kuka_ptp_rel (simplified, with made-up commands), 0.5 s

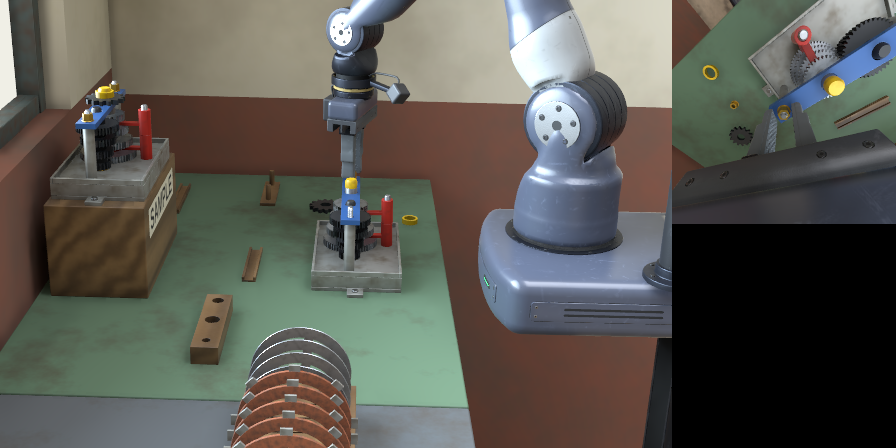R joints 35 29 106 0 45 164, 363 -210 130, 0 -1 -100, 31 95 -1, 22. Torso joints 575. Camera 368 1437 669, 1 -93 -36, -100 -2 2

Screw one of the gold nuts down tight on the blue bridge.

PTP_REL {A1 0.04, A2 -0.04, A3 0.07, A4 0.16, A5 -0.07, A6 -15.26}
GRIP(20.7)
